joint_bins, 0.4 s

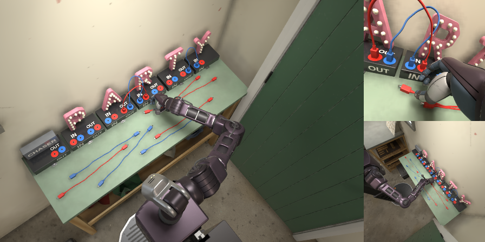R joints 25 62 -41 98 39 -42 63, 526 -310 912, 17 30 -94, 94 -33 7, 21, tips 12 22 104, 20 56 105, 5 56 105, -8 34 55, -18 33 50. Torso joints 745. Base. Camera -16 138 2285, 26 -34 -90, -62 -78 11

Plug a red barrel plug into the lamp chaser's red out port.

126 120 129 125 117 128 133 67 128 128 128 128 128 128 128 128 128 128 128 128 128 128 128 128 128 128 128
